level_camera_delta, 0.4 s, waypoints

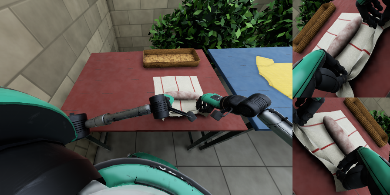R 261 472 253, 1 100 0, -36 1 93, 0, tips 18 46 120, 21 60 126, 4 56 125, -12 51 122, -28 53 109. L 85 472 253, 0 100 0, -40 0 -92, 0, tips 16 -42 122, 21 -52 126, 2 -47 125, -12 -47 122, -28 -49 109. Base. Camera 513, -3 81 58, 100 4 0

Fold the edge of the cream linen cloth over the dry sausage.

R501478498t501518491i499481493m500493496r500500500l500500500 L499476497498500500500t503477489i497521490m502508495r500499500l500500500 B500500500
